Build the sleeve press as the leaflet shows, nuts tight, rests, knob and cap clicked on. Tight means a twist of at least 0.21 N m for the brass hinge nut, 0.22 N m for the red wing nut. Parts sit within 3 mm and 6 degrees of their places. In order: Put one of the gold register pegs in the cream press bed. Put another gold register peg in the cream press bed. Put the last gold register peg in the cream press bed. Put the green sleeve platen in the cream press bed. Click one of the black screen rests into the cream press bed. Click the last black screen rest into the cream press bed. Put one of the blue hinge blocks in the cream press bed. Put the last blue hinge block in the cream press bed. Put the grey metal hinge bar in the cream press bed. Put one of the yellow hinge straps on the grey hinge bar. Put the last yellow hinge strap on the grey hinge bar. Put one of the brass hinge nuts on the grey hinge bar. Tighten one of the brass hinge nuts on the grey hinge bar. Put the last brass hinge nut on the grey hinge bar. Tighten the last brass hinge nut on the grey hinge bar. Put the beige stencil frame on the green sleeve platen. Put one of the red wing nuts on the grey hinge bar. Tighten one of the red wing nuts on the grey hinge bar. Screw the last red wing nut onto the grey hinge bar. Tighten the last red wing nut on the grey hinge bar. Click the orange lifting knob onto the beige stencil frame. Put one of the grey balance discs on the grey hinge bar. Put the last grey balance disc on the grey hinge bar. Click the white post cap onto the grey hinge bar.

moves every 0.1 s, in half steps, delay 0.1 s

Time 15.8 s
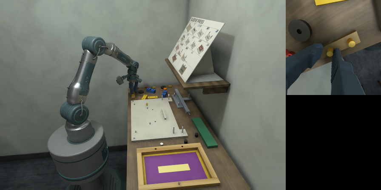C528 R469666570490599509434501425026e427549501

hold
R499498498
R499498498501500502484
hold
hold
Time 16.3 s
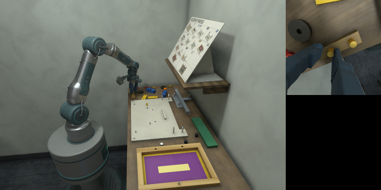C528 R469666570490599510434501425020e427549501

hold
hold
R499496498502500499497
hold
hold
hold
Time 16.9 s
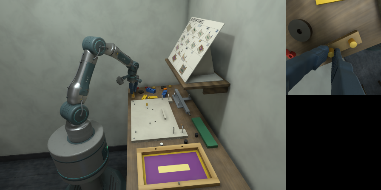C528 R469666570490599510434501425012e427549501

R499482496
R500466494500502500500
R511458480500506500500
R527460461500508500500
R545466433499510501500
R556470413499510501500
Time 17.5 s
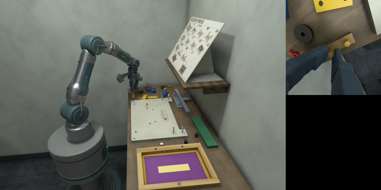C528 R471660567490599511432501427012e426546496

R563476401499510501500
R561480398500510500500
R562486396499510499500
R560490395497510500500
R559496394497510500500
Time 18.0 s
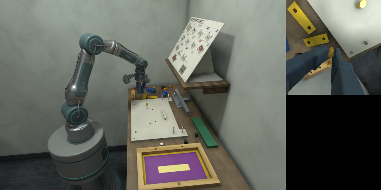C528 R489654540490599512425500434012e429542482

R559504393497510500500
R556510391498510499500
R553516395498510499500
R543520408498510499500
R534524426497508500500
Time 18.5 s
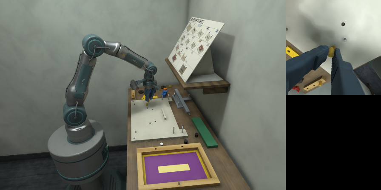C528 R503656515491599512420500440012e434543475

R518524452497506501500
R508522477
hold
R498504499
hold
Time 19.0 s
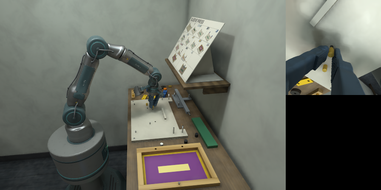C528 R508661505490599511417498444012e439545472

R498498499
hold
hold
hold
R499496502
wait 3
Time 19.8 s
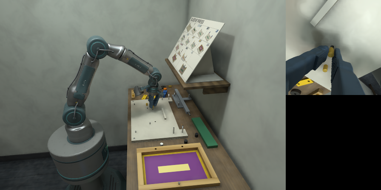C528 R508661505491599511417498444012e439545472

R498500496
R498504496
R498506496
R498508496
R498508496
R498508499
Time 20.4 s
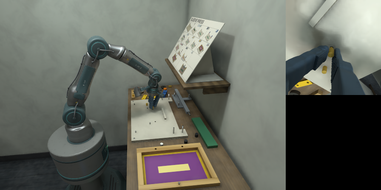C528 R508663504491599511417498444012e439545472

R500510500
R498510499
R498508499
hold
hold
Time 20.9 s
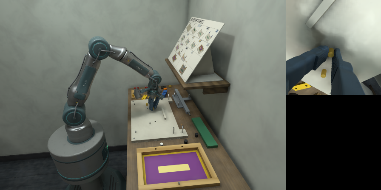C528 R508666504491599511417498444012e441546473

R498500499500500500513
R497498498
R495498497
R495494497
R497478493
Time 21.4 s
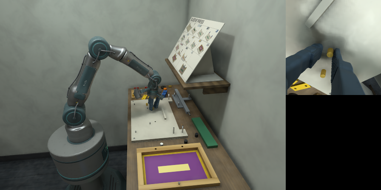C528 R507666504491599511417498444026e440546472

R498462496500498500500
R489460510500490500500
R475470529498482499500
R453482560498472499500
R434488585500468500500
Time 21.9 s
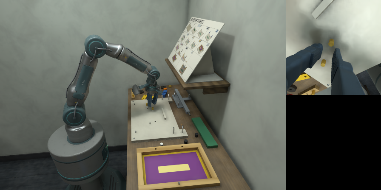C528 R503659510490599509424498435026e435543474

R424492601500466500500
R421496604501466499500
R424498605503468500500
R425496606503470500500
R427496606504474499500
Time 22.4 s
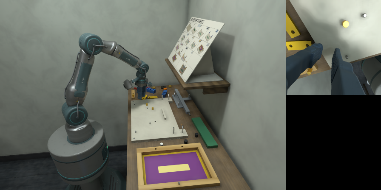C528 R485658534489599506444499417026e428542481

R430496603504480499500
R443496583503486501500
R461496562503492501500
R479496533
hold
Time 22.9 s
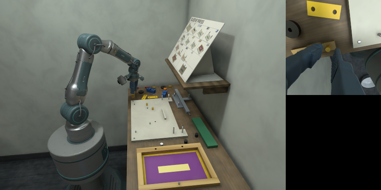C528 R471658556489599506456500410026e424543491

hold
hold
hold
R496516500
R495536503501500502500
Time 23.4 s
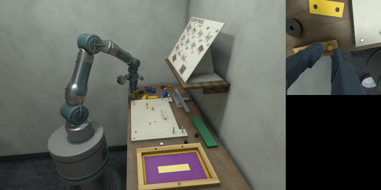C528 R471658556488599507456501410026e424543491

R495542503
R496532500
R496516500
R496506502
R499500503
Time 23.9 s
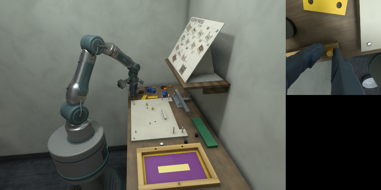C528 R470666557487599507456500410026e427546495

hold
R499498498
R499498498500500500484
hold
hold
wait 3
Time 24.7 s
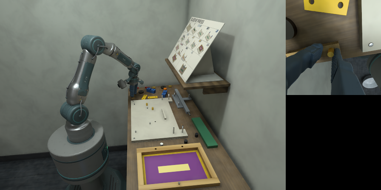C528 R470666557487599507456500410026e427546495

hold
hold
hold
hold
R498480496
R501466493500502500500
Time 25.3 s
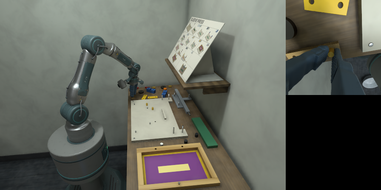C528 R470665557487599506456500410012e426546495

R508464476500510500500
R519474453500518500500
R535480420500526500500
R547484397498532501500
R550490385497534499500
